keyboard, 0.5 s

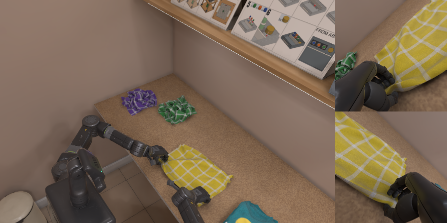R 121 1224 708, 7 100 6, 75 -9 65, 23, tips 16 32 123, 21 69 125, 4 71 125, -12 71 122, -28 73 110. L -63 1225 951, 7 100 5, -81 8 -58, 19, tips 16 -35 122, 21 -69 125, 4 -70 124, -13 -69 121, -28 -71 110. Base. Camera 1239, -1 66 75, 100 2 0

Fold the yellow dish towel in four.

R> a1 s1 x3 thumb 1 14 -3 index 0 -6 -1 middle 0 -3 -1 ring 0 -6 0 little 0 -6 0 L> a1 r1 s1 z4 thumb -1 10 2 middle 0 1 0 ring 0 1 0 little 0 1 0
